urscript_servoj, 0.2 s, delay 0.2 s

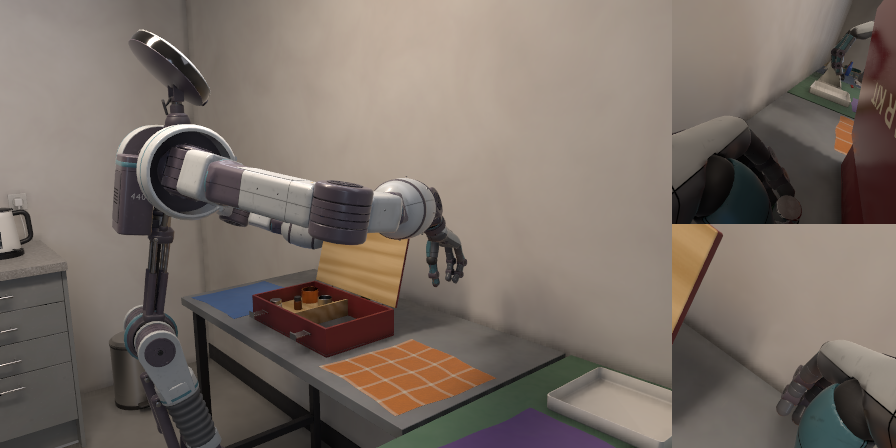R joints 78 72 -79 109 63 -52 31, 665 -379 1043, -1 0 -100, 98 22 -1, 45, tips 21 25 153, 30 90 155, 6 91 154. L joints 65 38 -77 77 128 -51 -22, 647 21 915, -54 -53 -66, -68 73 -3, 23, tips 21 -35 153, 30 -78 155, 6 -80 154. Torso joints 561. Base. Camera -338 -1608 1493, 47 87 -18, 88 -48 -3
servoj([1.3677, 1.2548, -1.3786, 1.8953, 1.1034, -0.8998, 0.5442]) # right
rq_move(158) # right
set_thumb([0.021, 0.025, 0.153]) # right
set_index([0.030, 0.090, 0.155]) # right
set_middle([0.006, 0.091, 0.154]) # right
servoj([1.1415, 0.6583, -1.3510, 1.3464, 2.2340, -0.8847, -0.3779]) # left
rq_move(205) # left
set_thumb([0.021, -0.035, 0.153]) # left
set_index([0.030, -0.078, 0.155]) # left
set_middle([0.006, -0.080, 0.154]) # left
set_torso([0.561])
set_base([0.000, 0.000, 0.0000])

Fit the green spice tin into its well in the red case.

servoj([1.3670, 1.2552, -1.3790, 1.8947, 1.1038, -0.8990, 0.5436]) # right
rq_move(157) # right
servoj([1.1183, 0.8131, -1.3237, 1.4003, 2.3026, -0.9404, -0.4410]) # left
rq_move(237) # left
set_thumb([0.024, -0.057, 0.146]) # left
set_index([0.029, -0.062, 0.149]) # left
set_middle([0.007, -0.074, 0.152]) # left
